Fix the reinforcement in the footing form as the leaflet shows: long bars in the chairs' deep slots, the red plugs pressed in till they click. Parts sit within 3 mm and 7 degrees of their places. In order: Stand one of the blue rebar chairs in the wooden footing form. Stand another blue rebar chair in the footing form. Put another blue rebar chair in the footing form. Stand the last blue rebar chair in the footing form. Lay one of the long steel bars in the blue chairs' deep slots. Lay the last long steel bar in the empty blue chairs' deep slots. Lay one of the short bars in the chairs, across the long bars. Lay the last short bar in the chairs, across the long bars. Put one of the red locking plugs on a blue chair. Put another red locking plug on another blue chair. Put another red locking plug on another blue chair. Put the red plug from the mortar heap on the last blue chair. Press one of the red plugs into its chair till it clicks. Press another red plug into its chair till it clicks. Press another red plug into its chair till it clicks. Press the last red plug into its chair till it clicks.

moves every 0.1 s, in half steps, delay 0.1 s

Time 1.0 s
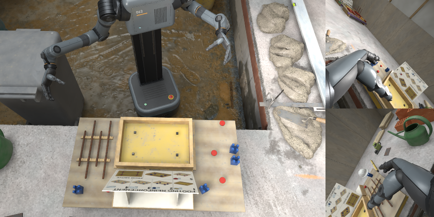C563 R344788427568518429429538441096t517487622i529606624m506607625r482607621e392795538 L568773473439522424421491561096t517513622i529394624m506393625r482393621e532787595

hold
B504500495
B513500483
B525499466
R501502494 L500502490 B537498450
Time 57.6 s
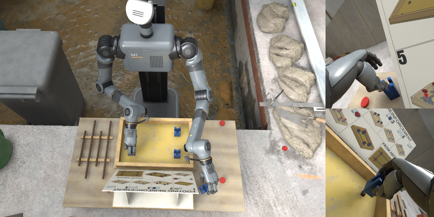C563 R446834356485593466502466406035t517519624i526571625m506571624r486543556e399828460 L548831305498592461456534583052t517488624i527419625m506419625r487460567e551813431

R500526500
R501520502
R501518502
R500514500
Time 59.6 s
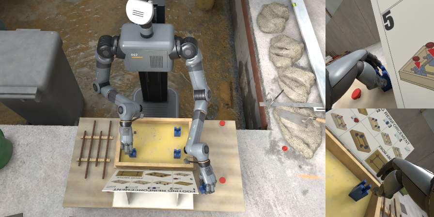C563 R442824356489594467512468406031t517523624i526571625m506571624r487540566e395826458 L548845306497592461455534582033t517478624i526429626m506430625r487460567e549816434

R443500509506462498500i500498500m500498500 Lt501484495i499510497m500508496r500500497
R441500507506462498500t501511498i500495499m500495499r500500498 Lt502481496i499510498m500509497
R441500507503464498500t500501500i500499500m500499500r500501500 Lt502481495i499511497m500510497r500500497
R443502509503464498500t501507498i500496499m500496499r500500499 Li499510498r500500497
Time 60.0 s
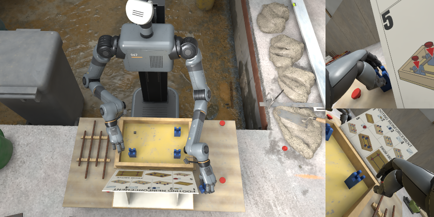C563 R430824358499595468538471412020t517530623i525566624m506566624r487540566e380821464 L547845306497592461455534583026t517474623i526431624m506432624r487460564e549816434

R444500508505462497500t500496501i500501501m500501501r500500501
R441500507506462498500 L500498500i499510498r500500497
R441500507506462498500 L500486500
R444500508505462497500m500501500 L500470500
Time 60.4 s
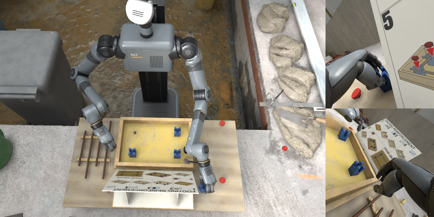C563 R418824360508596472561473425022t517528624i525566625m506566625r487540566e364810468 L547845306498592461455534583022t516472622i525433624m506433624r487460560e549816434

R444500508505464497500e467458499 L500446500t502486497i499509498m500509498r500499498
R444500508506464498500e480470489 L500426503
R444500508506462498500 L500410517500506500500
R447500508506462498500 L502412538502514499500t502485496i499509498r500499498
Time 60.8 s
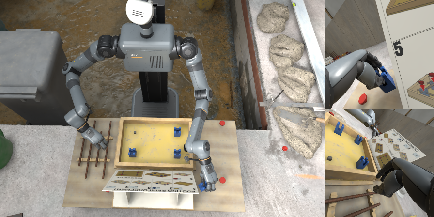C563 R406824361516596479579475444023t517527624i525567625m506567625r487540566e356800468 L547832306497592461455534583018t516470622i525435624m506435625r487459558e551815433

R447498508506462498500 L506440567500526500500
R447498508503462498500 L507472590500534500500
R446500506503462498500 L507494600500538500500t502488497r500499499e573502593
R446502506504462499500 L504498600500540500500t502489497i499508498
